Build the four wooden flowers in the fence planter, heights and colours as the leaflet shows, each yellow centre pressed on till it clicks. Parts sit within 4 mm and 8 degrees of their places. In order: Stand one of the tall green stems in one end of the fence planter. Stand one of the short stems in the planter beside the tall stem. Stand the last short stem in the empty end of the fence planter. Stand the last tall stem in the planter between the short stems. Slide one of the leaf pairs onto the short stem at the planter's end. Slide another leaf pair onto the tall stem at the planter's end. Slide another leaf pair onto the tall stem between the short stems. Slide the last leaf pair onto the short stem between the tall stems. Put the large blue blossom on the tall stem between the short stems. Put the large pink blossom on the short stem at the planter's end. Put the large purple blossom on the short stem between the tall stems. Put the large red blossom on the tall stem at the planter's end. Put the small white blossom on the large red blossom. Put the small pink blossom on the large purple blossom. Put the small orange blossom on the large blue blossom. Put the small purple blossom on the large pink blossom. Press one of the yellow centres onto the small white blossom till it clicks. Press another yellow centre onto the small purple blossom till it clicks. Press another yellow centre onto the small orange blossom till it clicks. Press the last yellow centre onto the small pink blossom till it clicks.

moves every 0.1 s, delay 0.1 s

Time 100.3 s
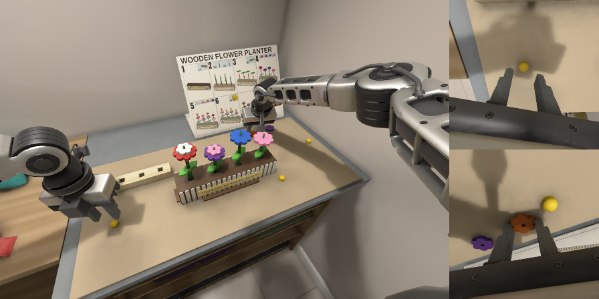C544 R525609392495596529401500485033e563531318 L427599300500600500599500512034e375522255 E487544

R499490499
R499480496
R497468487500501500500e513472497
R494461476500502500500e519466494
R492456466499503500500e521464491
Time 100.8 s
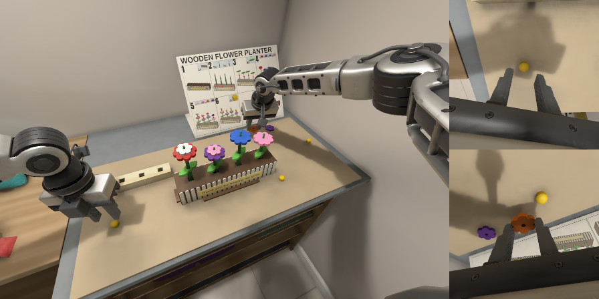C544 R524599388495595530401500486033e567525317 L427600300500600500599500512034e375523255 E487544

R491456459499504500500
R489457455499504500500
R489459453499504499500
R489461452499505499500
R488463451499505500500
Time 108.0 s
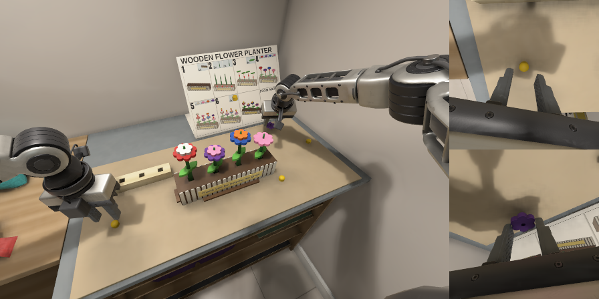C544 R543602397498590544400500495035e576526314 L427600300500600500599500512034e375523255 E487544

R488463452499472500500
R487462449499469500500
R487463448499467500500
R488464447499468500500
R488465447499470500500
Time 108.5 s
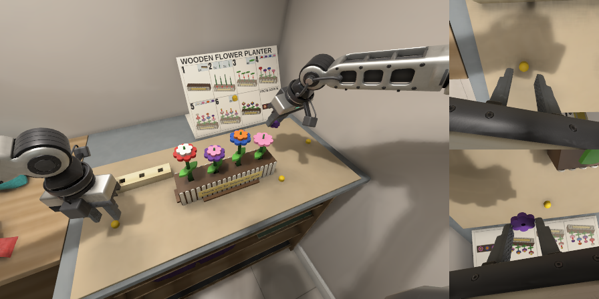C544 R537582372477590538416501446035e598515300 L427600300500600500599500512034e375523255 E487544

R489469451499474500500
R491476457499479500500
R493486468499486500500e509498488
R495494479499491500500e506499492
R497498489e502500497
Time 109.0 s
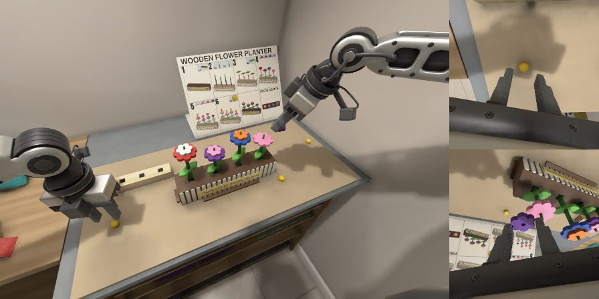C544 R532568348464590524445501416035e608514289 L427600300500600500599500512034e375523255 E487544

Re501500499
hold
hold
R491503501
R481505503
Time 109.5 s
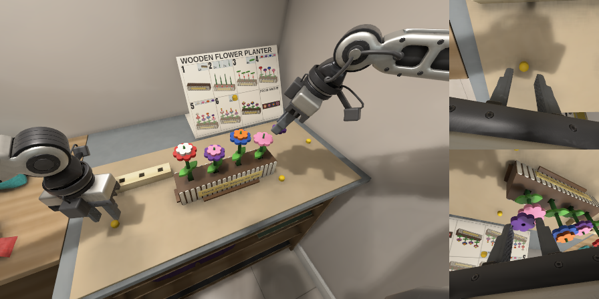C544 R531567345463590522449500414035e608514289 L427600300500600500599500512034e375522255 E487544

R478506504500501500500
R482505503
R490505501
R497505500
R500507500500500501500
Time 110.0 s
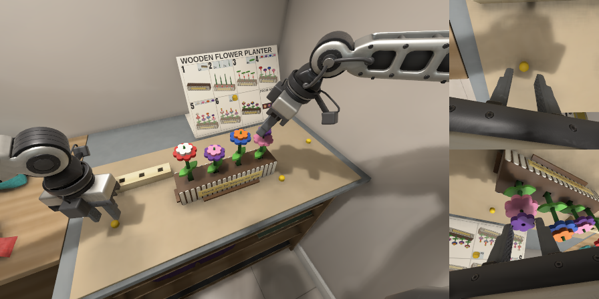C544 R522570346463590523448500415035e603512295 L427600300500600500599500512034e375522255 E487544

R500507500
R500505500
hold
hold
hold
L500511500
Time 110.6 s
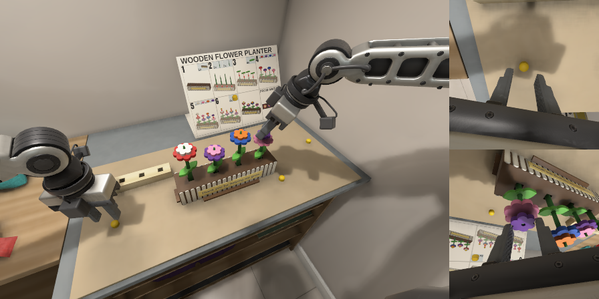C544 R522572346462590523448500415035e603513295 L427600300500600500599500512034e375522255 E487544

L500521500
R500505500 L500524499
R500509500e499499501 L499520500
R500507500 L500511500
R500501501501500500510 L500504500501500500466
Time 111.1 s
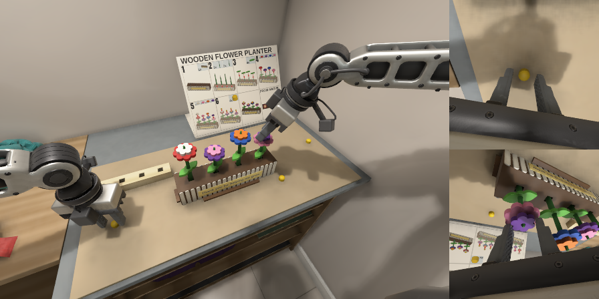C544 R522575346462590522448500415035e603513295 L427609300500600500599500512034e376527257 E487544

R500501500500500500509 L500500500
L500500500500500500500
hold
hold
hold
